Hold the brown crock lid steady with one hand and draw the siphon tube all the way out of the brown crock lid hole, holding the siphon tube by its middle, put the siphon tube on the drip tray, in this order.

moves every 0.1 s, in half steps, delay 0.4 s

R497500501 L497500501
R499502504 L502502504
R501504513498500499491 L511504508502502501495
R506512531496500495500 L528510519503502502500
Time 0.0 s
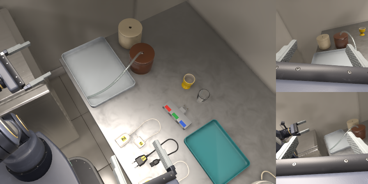C564 R507649283458507591588527538110e468620192 L430671362577507563558535426110e432624280

R507520549493498493489 L543516532505504503494
R511528568491498492500 L557522547505504503500e473482528
R512534584491498489489 L569528558505504503492e468478546
R515540591489500488500 L572534557503498502500e467478550
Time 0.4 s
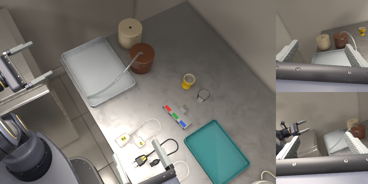C564 R508650285459508591589527538101e468620193 L432672363577507563557536426105e432624280

R517540592488500486490 L567534551498492499492e472482547
R517540592488498486500 L550532537489486495500
R517540592489498488490 L534528521482480490495
R517540592489500488500 L520524506476478488500
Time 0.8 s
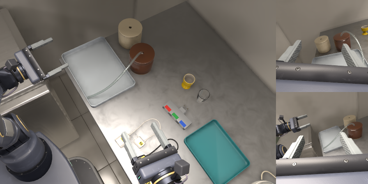C564 R511657300458517589590523538080e477620200 L446677374579507561554540426091e426620286

R517540592488500486490 L512520494471480489495
R517538592488500486500 L511516488468482490500
R517538592489500488489 L515514486467486492495
R518538590489500488500 L520512485466490496500
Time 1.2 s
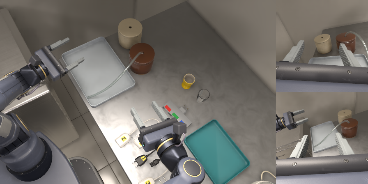C564 R515666320458528586591518538060e489621213 L456684381572509569564530429078e422618292

R517540592488500486490 L529512483466492500496
R518538590489500488500 L535512485466496503500
R518538590489500488490 L542512485465500505497
R518540593488498486500 L550512488464502509500
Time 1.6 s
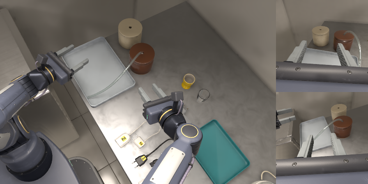C564 R518673338460538583592513537038e497625229 L459687379565519573573512432068e422621280

R517540592488498486491 L553512490466504513496
R518540593489500488500 L556512493468506514500
R518536590489500488492 L558512494468506514497
R514538585491500489500 L561512493470508515500
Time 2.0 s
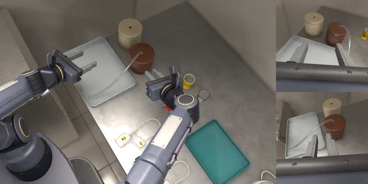C564 R523683360464550578592508538018e501633248 L468690375562541566575494434061e408620277

R509538572494500491500 L555512494473508515500
R504540561496500492500 L555508492475508514497
R495542550 L556508493474510516500
R488542538498500499500 L555506494475510514500
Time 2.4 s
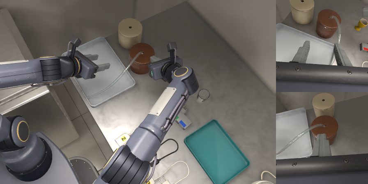C564 R527692380468561573592503539000e502648270 L481693374559562551573485433054e389616305

R490532525 L542504495482506512500
R492518511 L525502495490504508500
R494504501 L511500495495502504500
hold
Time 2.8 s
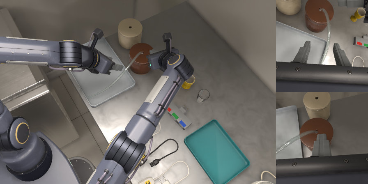C564 R527701393470564570592500539000e502667285 L493695373554577533570480431051e388622335

hold
hold
hold
hold
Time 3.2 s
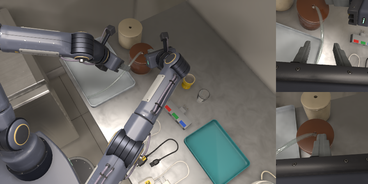C564 R526705396470565570592500539000e501677289 L498696373551582526569479431051e393628349

L499496494
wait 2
L498498496
hold
L499498497500500500497
R501506496 L501502498
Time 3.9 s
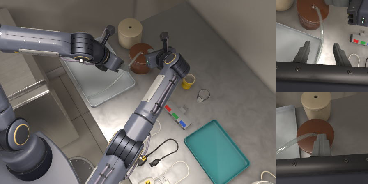C564 R525705396470565570592500539000e501677289 L498696373551582526570479431051e393628349

R501516496 L504506501
R498524496 L510516502
R498524496 L515526506500500500492
R498524496 L519530508
R499520494 L520532509
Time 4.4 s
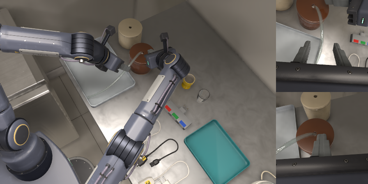C564 R526706396470565570592500539000e501677289 L498696373551582526570479431048e393628349

R498512496 L518526505
L512518504
L506510502
L501502498501500498497
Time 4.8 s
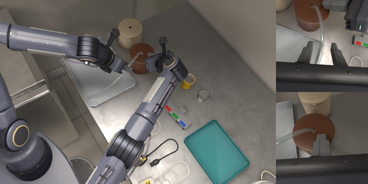C564 R526711396470564571592500539000e502675288 L502702375551582526569479431040e396631355

L499498497501500498497
hold
L499498497500500500463
hold
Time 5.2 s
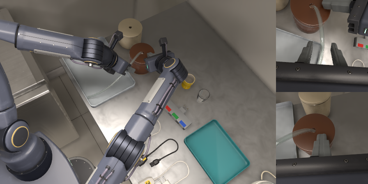C564 R526711396470564571592500539000e502674288 L504706376551582526570479431040e400633358

hold
hold
hold
hold
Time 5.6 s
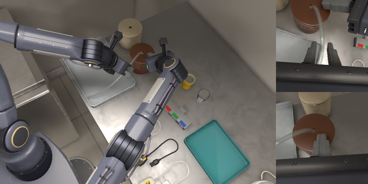C564 R526711396470564571592500539000e502674288 L504706376551582526569478431016e400633358

hold
R499516494 L501488503
R499520494 L503476507
L502464511
L503458514502498501500
L498452513
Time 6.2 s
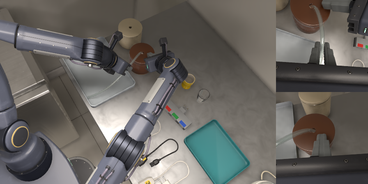C564 R526711396470564571592500539000e502674288 L504706376551582526569478431008e400633358

L494450508500498500500
L488446504500496500500
L484446499500496500500
L477444494500496500500
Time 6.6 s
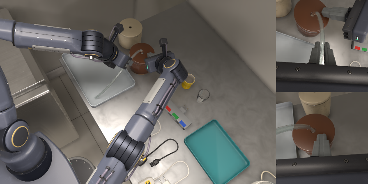C564 R526711396470563572592500539000e502674287 L505698379551582527570479432008e399633358

L471444489500496500500
L466444486500496500500
L465450488500496500500
R498520496 L471460489500496500500
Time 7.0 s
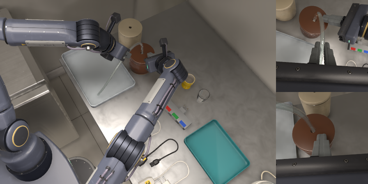C564 R526711396470563572592500539000e502674287 L502687380550582528571479433008e396630354

L481474492
L491486496
hold
L499498497
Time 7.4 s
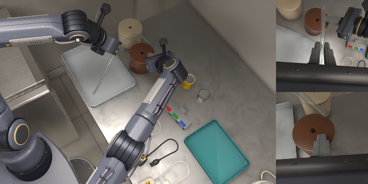C564 R526711396470563572592500539000e502674287 L496677378550582529573479435008e390625343

hold
hold
hold
hold
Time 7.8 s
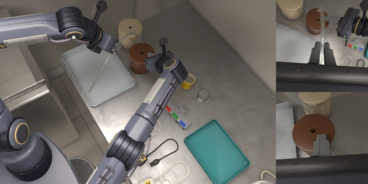C564 R526711396470563572592500539000e502674287 L493674377549582530574479436008e389623338

hold
hold
hold
hold
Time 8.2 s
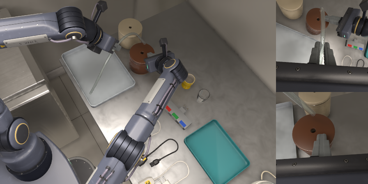C564 R526711396470563572592500539000e502674287 L493674377549582530574479436008e389623338

hold
hold
hold
hold
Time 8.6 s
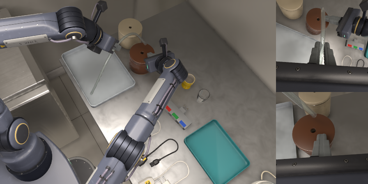C564 R526711396470563572592500539000e502674287 L493674377549582530574479436008e389623338

hold
hold
hold
hold
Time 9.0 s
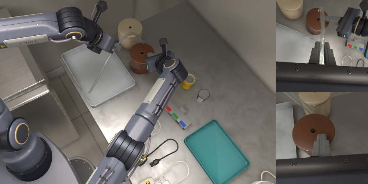C564 R526711396470563572592500539000e502674287 L493674377549582530574479436008e389623338

hold
hold
hold
hold
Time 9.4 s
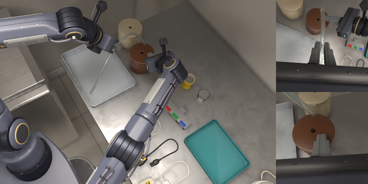C564 R526711396470563572592500539000e502674287 L493674377549582530574479436008e389623338

hold
hold
hold
hold
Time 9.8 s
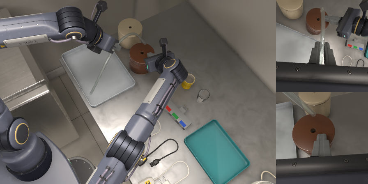C564 R526711396470563572592500539000e502674287 L493674377549582530574479436008e389623338

hold
hold
hold
hold
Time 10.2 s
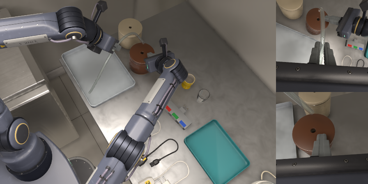C564 R526711396470563572592500539000e502674287 L493674377549582530574479436008e389623338

R499500494 L498500506500492500500
R500480493 L497504518500482500500
R505468479 L496508531502474501500
R509464455 L494506537502466501500
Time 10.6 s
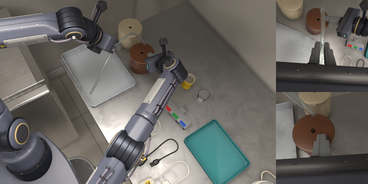C564 R526711396470563572592500539000e502674287 L493674377549582530574479436008e389623338

R517458429 L493508539502462501500
R524454412500500500510 L493510539502462501500
R529452406500500500507e506418431 L493510541500462500500
R528452407500500500540 L494510540500462500500
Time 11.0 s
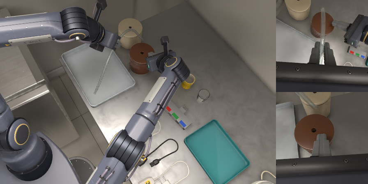C564 R527708394470564570592500539000e502672287 L493675382544582536583479448008e390624341

R527450405 L493510541502462501500
R526452406500498500540 L491510540502462501500
R521462424498498499540 L493512539502462501500e535522534
R516472445497500501540 L493518539500462500500
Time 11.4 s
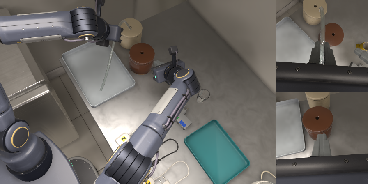C564 R532698376470564571592500539000e504652273 L492677391532582547594479473008e395626348

R509484470499500502535 L491534540500462500500
L492548536502464501500
L486564520502468501500
L480570498500474500500
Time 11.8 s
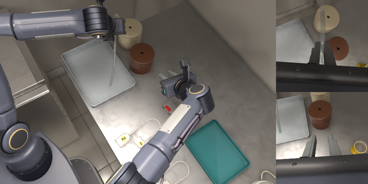C564 R537689359470564571592499539032e504640259 L490680401517582554598480501008e402630354

L473560469500484500500
L470548445
L466542433
L468540434
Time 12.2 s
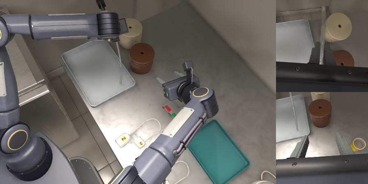C564 R538688357470564571592500539060e504639256 L488692407502582557595480525008e410635360

L463544440497500501500
L458548451493496503500
L450554470488492504500e485504504
R499498497 L446556490482490505500
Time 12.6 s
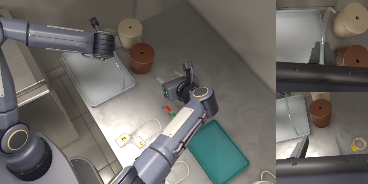C564 R538688356470564570592500539060e504639256 L482703396500582557593480530008e407633358

L444558500479488505500
L443556502481488506500
L441558501481488506500
L446554501481490506500
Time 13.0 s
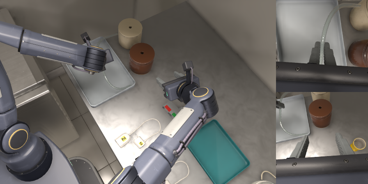C564 R538688356470564571592500539060e504639256 L472714388496586552593484534008e404631355

L450550502482490505500
L460542499485492504500
L472534495
L485524494497498501500
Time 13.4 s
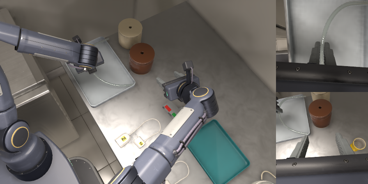C564 R538688356470564571592500539060e504639256 L460727389488592538590494544008e400633357

hold
L499502497
hold
hold
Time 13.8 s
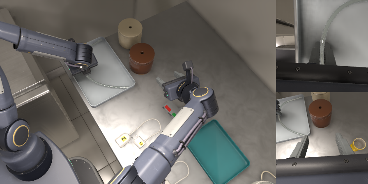C564 R538688357470564570592500539060e504639256 L453736389484594529588500548008e399635360

hold
hold
R499498494
R499496494
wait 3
L499500497500500500518
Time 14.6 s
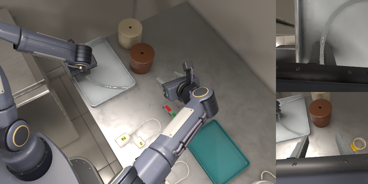C564 R538688356470564570592500539060e504639256 L453736389484594529587500549008e399635360

hold
hold
hold
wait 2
L498494499
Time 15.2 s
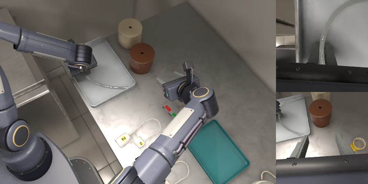C564 R538688356470564571592500539060e504639256 L453736388484594529587500549017e399635360

L498484499
L501464496502500501504
L503442492
L507422486500500500519e484474467
L512406476e481472460
L512406472500500500512
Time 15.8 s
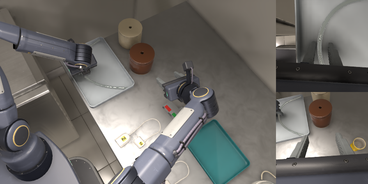C564 R538688356470564570592500539060e504639256 L452735389484595529587500549026e398635360

L514414473
L510434478500500500504
L506456485
L503474492
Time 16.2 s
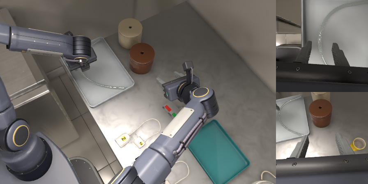C564 R538688356470564570592500539060e504639256 L454722387484594529587500549045e395629352

hold
hold
hold
hold
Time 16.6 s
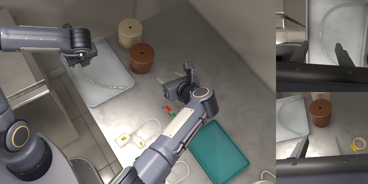C564 R538688356470564571592500539060e504639256 L456706382484594529587500549060e393625345

hold
hold
hold
hold
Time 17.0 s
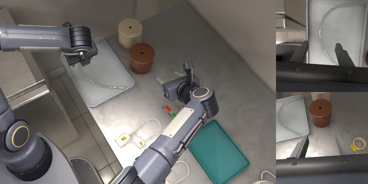C564 R538688356470564570592500539060e504639256 L457704381484594529587500549060e394625345

hold
hold
hold
hold
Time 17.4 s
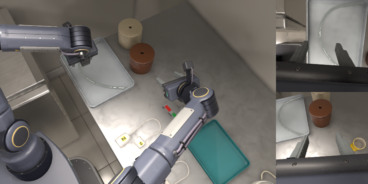C564 R538688356470564571592500539060e504639256 L457704381484594529587500549060e394625345

hold
hold
hold
hold
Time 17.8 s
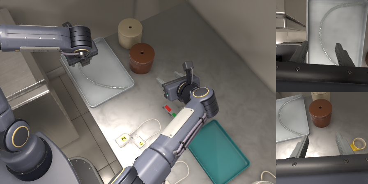C564 R538688356470564571592500539060e504639256 L457704381484594529587500549060e394625345

done
